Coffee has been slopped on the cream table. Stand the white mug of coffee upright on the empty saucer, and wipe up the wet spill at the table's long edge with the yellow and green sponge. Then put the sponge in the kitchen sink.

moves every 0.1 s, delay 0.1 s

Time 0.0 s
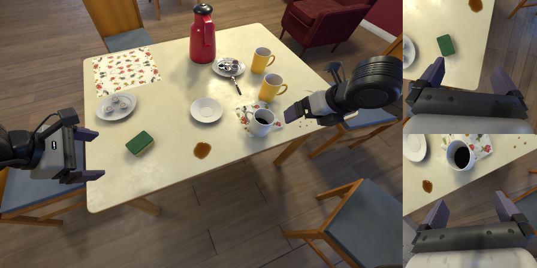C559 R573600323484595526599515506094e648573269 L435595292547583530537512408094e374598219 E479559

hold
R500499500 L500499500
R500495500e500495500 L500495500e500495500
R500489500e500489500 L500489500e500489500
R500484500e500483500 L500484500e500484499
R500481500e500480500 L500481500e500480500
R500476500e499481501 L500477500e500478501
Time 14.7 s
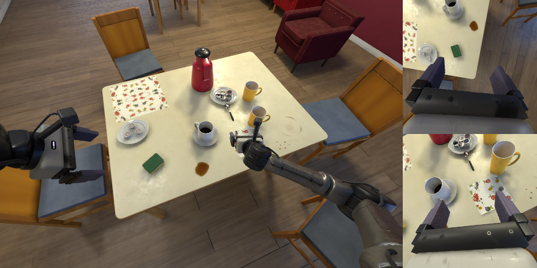C559 R550657342499560580600500502094e626627267 L435595292547583530537512408094e374597219 E479559

R539491489499502500500
R527493492499502500500
R517496495
R507499498
hold
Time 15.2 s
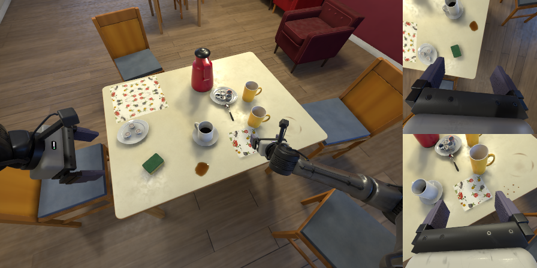C559 R566654337501561579600500498094e638616263 L435595292547583530537512408094e374598219 E479559

hold
L500507504500499499500
L501516510501498498500
L502529518501496496500
L503540525502494495500
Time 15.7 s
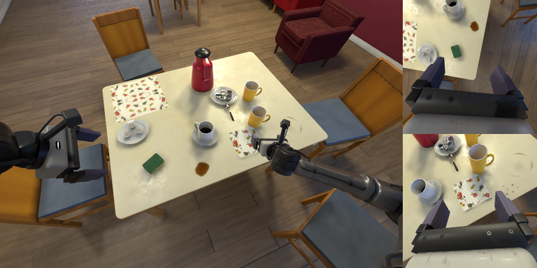C559 R566654337501561579600500498094e637616263 L435600295548582532539512409094e375602219 E479559

L503548530502492494500
L503553531502492493500
L503555530503492493500
L502557528503492493500
L501558525503491493500
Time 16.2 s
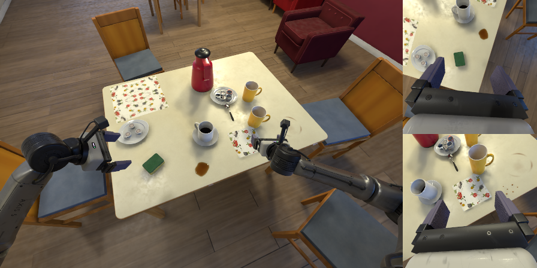C559 R566654337501561579600500498094e637616263 L437627310552575541553509416094e383617219 E479559

L502558523503491493500
L502560520503491493500
L501561517503491493500
L500561515503491493500
L500560513503492493500
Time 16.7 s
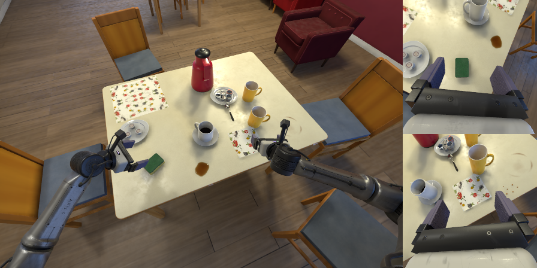C559 R566654337501561579600500498094e637616263 L438660321555565553566505425094e395632217 E479559

L500555511502493494500
L500547509502493495500
L500534507502494496500
L500522504
L499510502500498499500
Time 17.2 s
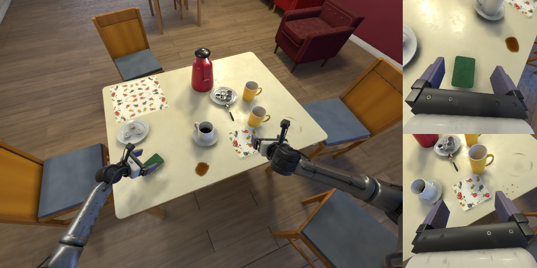C559 R566654337501561579600500498094e637616263 L438684326554558561575500433094e406641218 E479559

hold
hold
L500500500
hold
hold
